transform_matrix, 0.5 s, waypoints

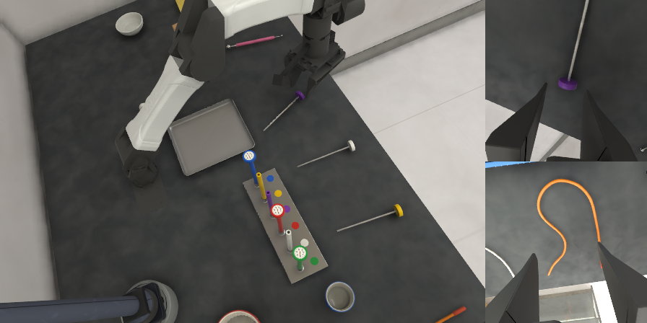R 397 -294 117, 0 2 -100, -3 100 2, 75. L 485 322 42, -3 -2 -100, -36 93 -1, 46. Camera 243 -157 723, 5 47 -88, 91 -38 -14
right matrix: -1.000 -0.028 0.003 0.397 -0.028 0.999 0.023 -0.294 -0.004 0.023 -1.000 0.117; gripper: 0.075
left matrix: -0.934 -0.357 -0.033 0.485 -0.356 0.934 -0.024 0.322 0.040 -0.011 -0.999 0.042; gripper: 0.046

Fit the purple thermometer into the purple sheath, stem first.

left matrix: -0.934 -0.356 -0.042 0.482 -0.355 0.934 -0.025 0.323 0.049 -0.009 -0.999 0.014
